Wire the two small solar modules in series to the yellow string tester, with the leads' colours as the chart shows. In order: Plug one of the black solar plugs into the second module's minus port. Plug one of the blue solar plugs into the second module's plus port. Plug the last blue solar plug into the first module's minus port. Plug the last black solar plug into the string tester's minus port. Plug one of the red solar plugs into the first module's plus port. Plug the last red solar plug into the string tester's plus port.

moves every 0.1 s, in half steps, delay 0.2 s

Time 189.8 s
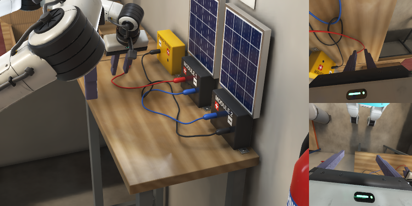C531 R465622482500600500472500596128e472567408 L473674606482586547407500464030e411604583

L507494612518520501500
L505500614520522503500
L505502614520522503500
L508504614520522503500
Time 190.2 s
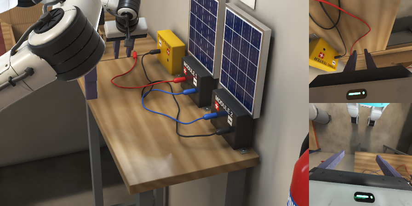C531 R465623482500600500472500596128e472567408 L474671626487581557403502475030e409604584

L509508611521520504500
L510520593518518504500
L513530570514514502500
L512534543508508501500
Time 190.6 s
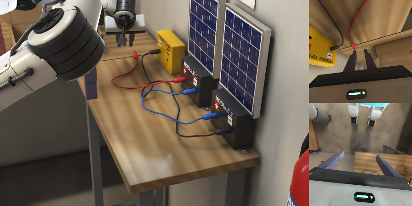C531 R465622482500600500472500596128e472567408 L475672650494572569400501490030e408607585

L510532517504504499500
L508524504
L506512501502502499500
L502506499
